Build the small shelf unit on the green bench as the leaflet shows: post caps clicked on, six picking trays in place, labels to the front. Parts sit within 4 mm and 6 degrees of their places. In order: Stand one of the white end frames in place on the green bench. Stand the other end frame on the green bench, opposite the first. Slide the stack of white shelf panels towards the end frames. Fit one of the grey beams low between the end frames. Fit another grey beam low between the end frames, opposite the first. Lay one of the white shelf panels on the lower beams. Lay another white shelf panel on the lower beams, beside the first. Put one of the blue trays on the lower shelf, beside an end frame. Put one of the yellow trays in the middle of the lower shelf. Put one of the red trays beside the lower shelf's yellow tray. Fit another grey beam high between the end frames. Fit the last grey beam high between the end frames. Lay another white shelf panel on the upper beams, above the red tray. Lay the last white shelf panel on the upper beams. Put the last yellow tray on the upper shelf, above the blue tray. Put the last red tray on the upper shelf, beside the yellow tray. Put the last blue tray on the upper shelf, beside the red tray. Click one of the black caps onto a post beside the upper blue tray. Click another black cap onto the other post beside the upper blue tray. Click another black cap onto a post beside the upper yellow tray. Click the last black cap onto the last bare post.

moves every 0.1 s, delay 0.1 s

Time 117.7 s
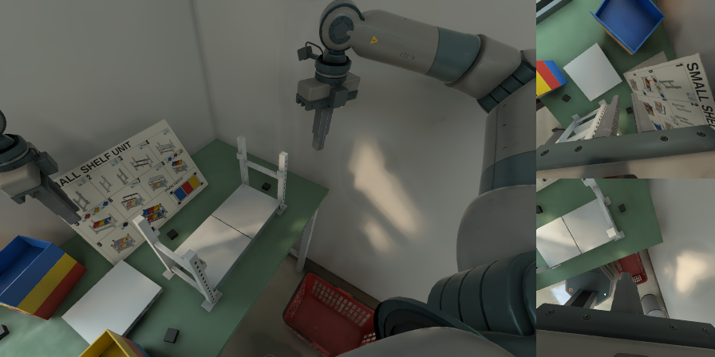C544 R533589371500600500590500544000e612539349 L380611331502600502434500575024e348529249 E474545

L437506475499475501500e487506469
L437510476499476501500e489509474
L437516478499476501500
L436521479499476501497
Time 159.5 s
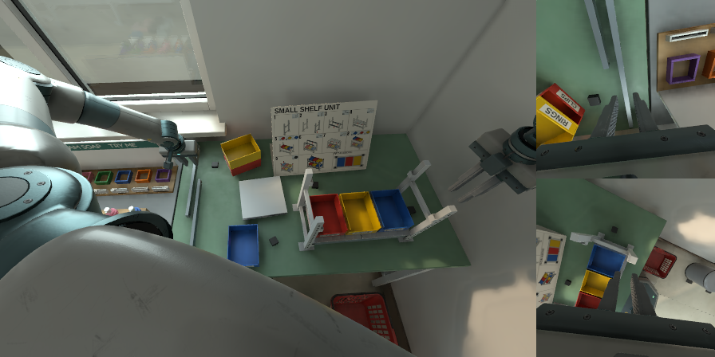C558 R623630321500600500531499405022e658553244 L418700396499597526400500496031e379568343 E527558

L500519498
L500528499
L501530499e519520509
L500527499e518519508
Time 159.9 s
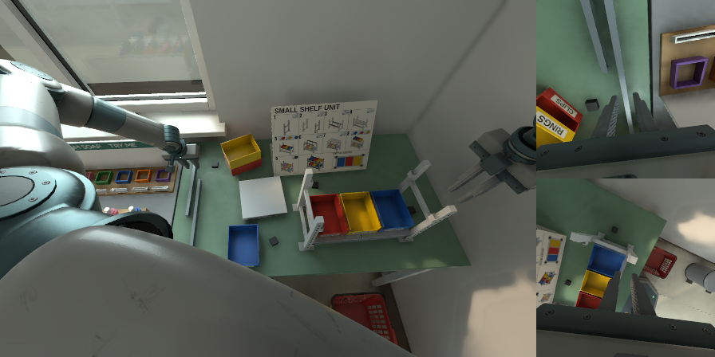C558 R623630321500600500531499405022e658553244 L418708396499597526400500496031e383573345 E527558

L500519498e513513506
hold
hold
L500500499
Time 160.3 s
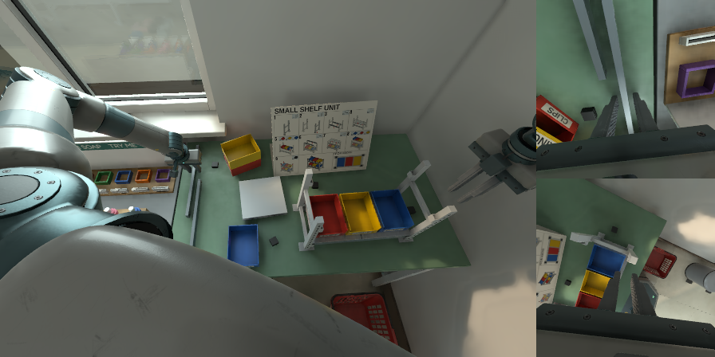C558 R623630321500600500531499405022e658553244 L418713396499597526400500496031e385576346 E527558

L500499499500500500469
hold
hold
hold
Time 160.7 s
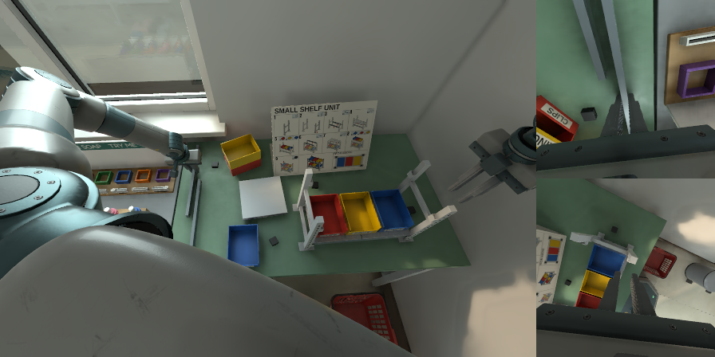C558 R623630321500600500531499405022e658553244 L418713396499597526400500496012e385576346 E527558

L500495499
L500489499
L500480499
L501472498
L501468498
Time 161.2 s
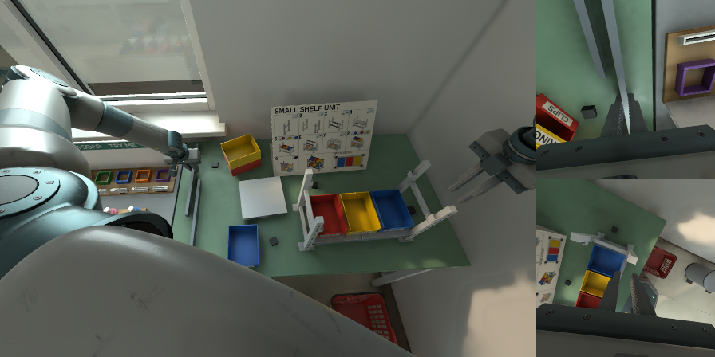C558 R623630321500600499531499405022e658553244 L418710396499597526400500496012e383573345 E527558

L501470498
L501478499
L500487499
hold
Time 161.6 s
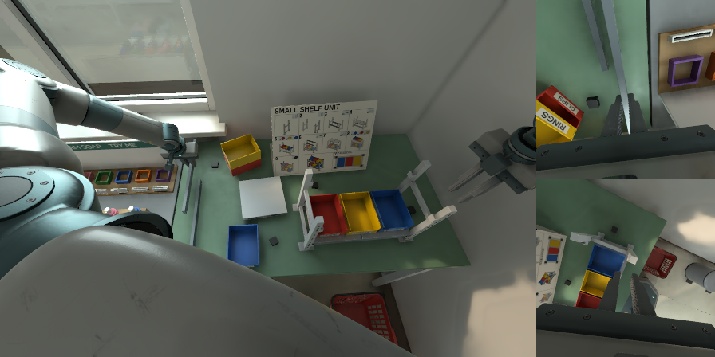C558 R623630321501600500531499405022e658553244 L418701396499597526400500496012e379569343 E527558

hold
hold
hold
L501488498
L501476498e494486498
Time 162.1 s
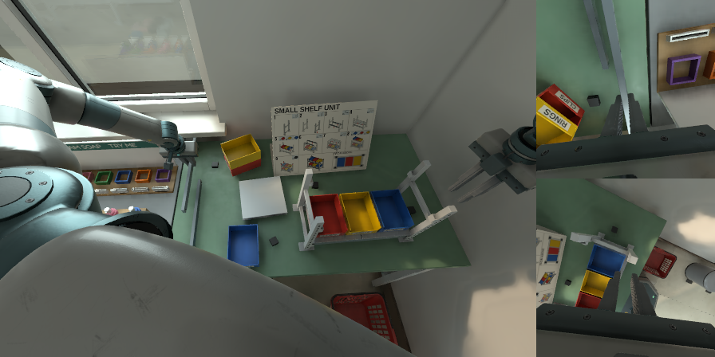C558 R623630321500600500531499405022e658553244 L418700396499597526400500496012e379568343 E527558

L504458498
L510445497
L523440493500505500500
L539443490500510500500
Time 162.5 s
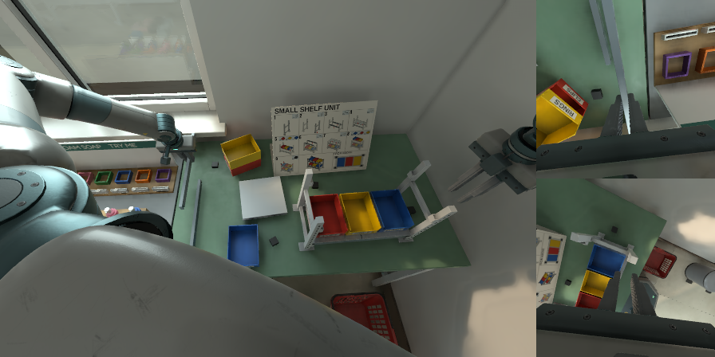C558 R623630321500600499531499405022e658554244 L420688395499596526400500496012e373561339 E527558

R501499498 L553450487500514500500
L562458486499516500500e511489513
L566462485499517500500e517492518
L567464484499517500500e522492522
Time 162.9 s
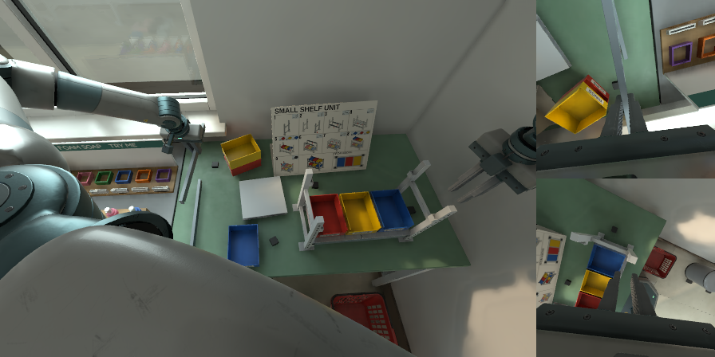C558 R623630321501600500531499405022e658554244 L436672392503596526401500511012e375557342 E527558

L568465483500517500500e526494524
L568466483500517500500e530495526
L569468483500517500500e535492529
L569469482500517500500
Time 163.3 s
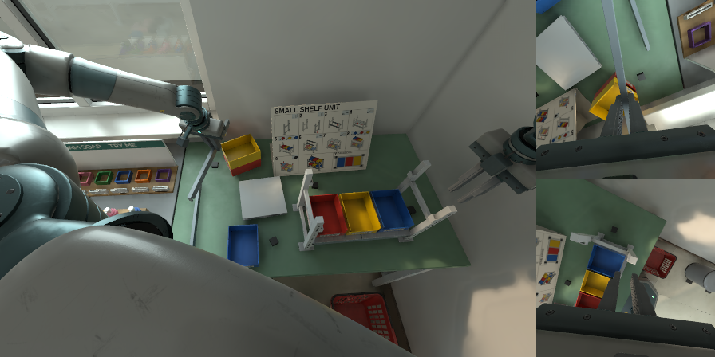C558 R623630321501600499531499405022e658553244 L458661387507597525405499530012e383555349 E527558

L570469483500518500500
L570470483500518500500
L570472483500518499500e551492529
L571476482499518499500e555489529
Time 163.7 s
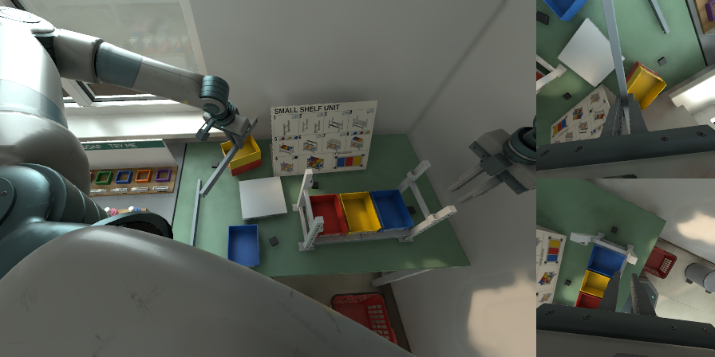C558 R623631321501600500531499405022e658554244 L480652382512597523412499548012e396553358 E527558

L572479481500518499500
L573481481500518500500
L573483481500519500500
L573484481500519500500e566492520
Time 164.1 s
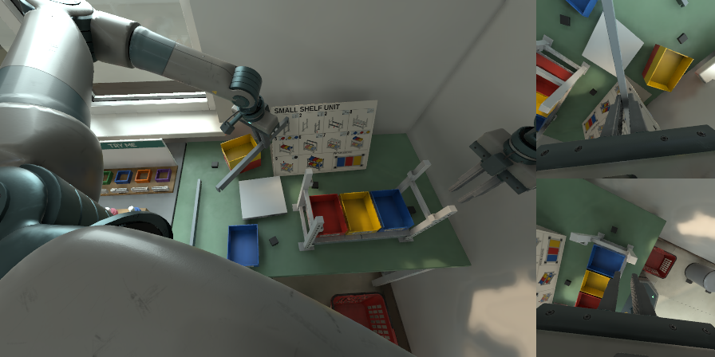C558 R623630321500600499531499405022e658553244 L503645377517597520424500565012e415550367 E527558

L573486482500519499500e567491516
L573486481500519499500
L573487481500518499500
L573488481500518500500
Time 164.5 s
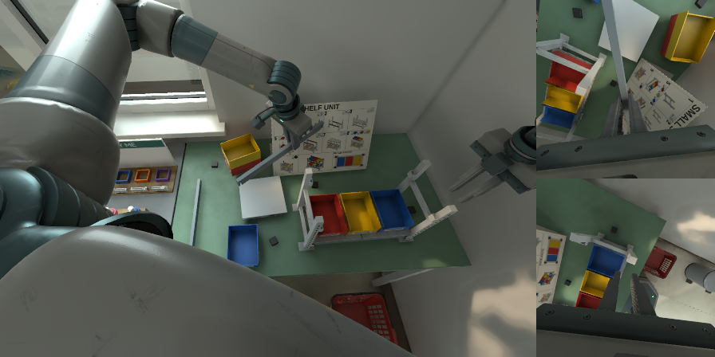C558 R623630321500600500531499405022e657553244 L527641371521597516439500579012e436547371 E527558

L574489481500519500500e570499503
L574490481500519500500e569498499
L574493481500519499500e568499496
L573495481500519499500
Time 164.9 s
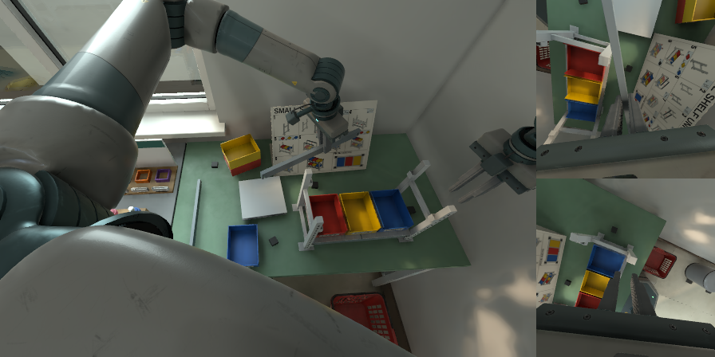C558 R623631321500600500531499405022e657553244 L551639366523597511457500590012e458547372 E527558

L573498481500519499500
L572499481500518499500
L571501482500518499500
L566503483501517499500
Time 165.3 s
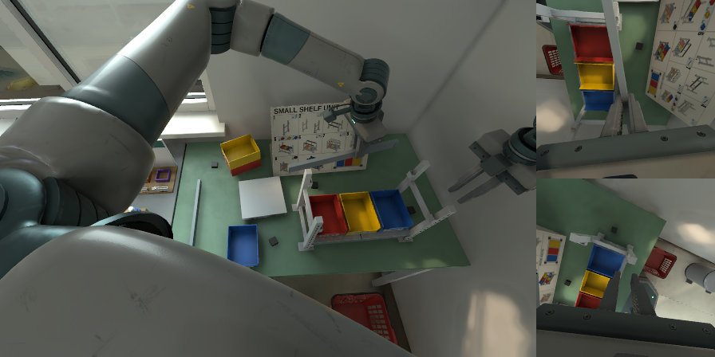C558 R623631321500600500531499405022e657553244 L575638360525597505477500597012e480549367 E527558

L548509487501513499500
L529513491
L512512496500503499500
hold
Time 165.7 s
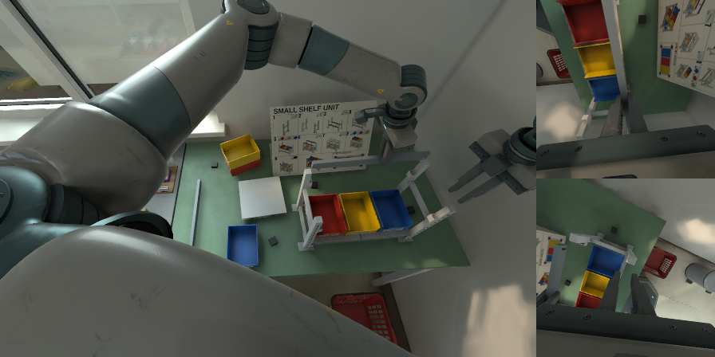C558 R622631321500600500531500405022e656553244 L590642356526597502490500600012e491554363 E527558

hold
hold
hold
hold
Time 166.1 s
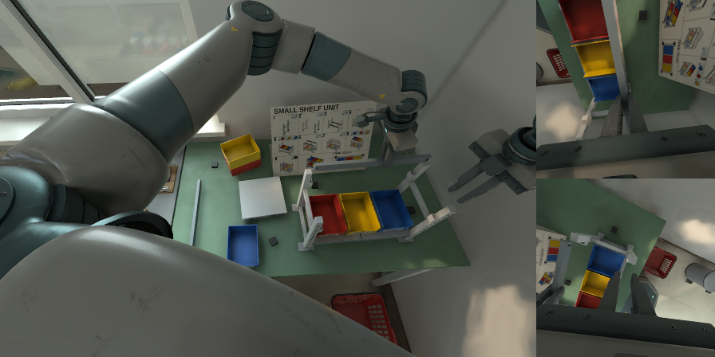C558 R623631321500600500531500405022e657553244 L591643356526596502491500600012e492554363 E527558

hold
hold
L496498500
L495498501
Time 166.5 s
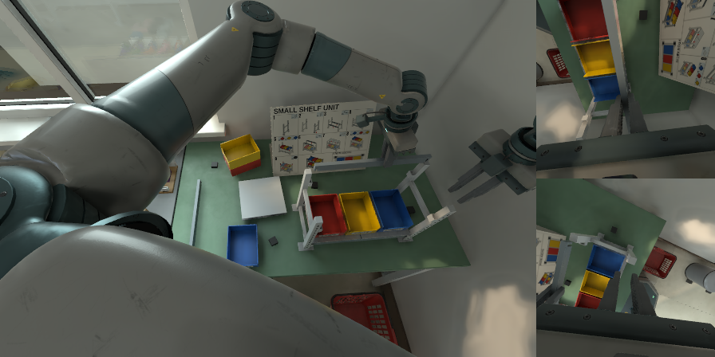C558 R622631321500600500531500405022e657553244 L591643356526596502491500600012e491554363 E527558

hold
hold
hold
L499500498
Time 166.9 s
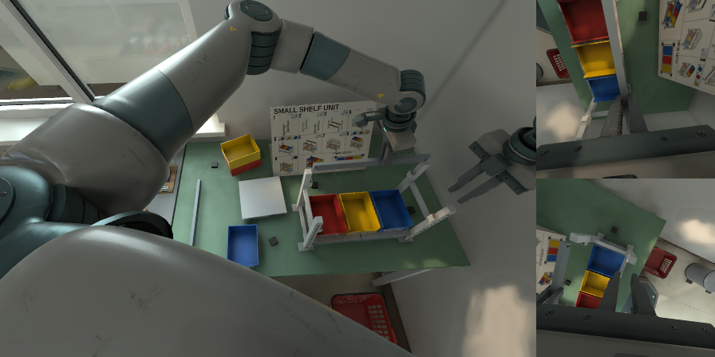C558 R622631321500600500531500405022e657553244 L591643356526596502491500600012e491554363 E527558

L499501498
L499502498
L498503498501501500500
L498504498
L498506498
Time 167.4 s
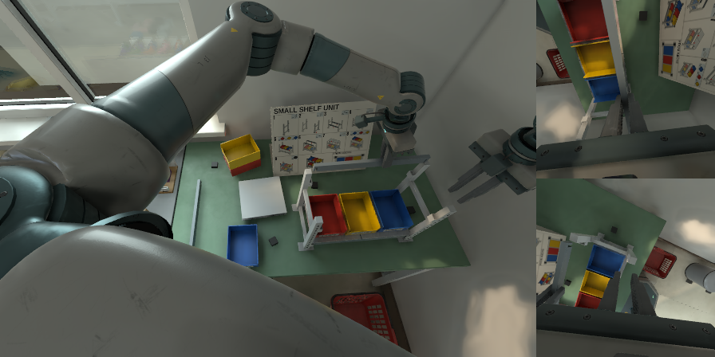C558 R622631321500600500531500405022e657553244 L591644356526596502491500600012e491555363 E527558

L498507499
L498508499
L498508500
L498508500
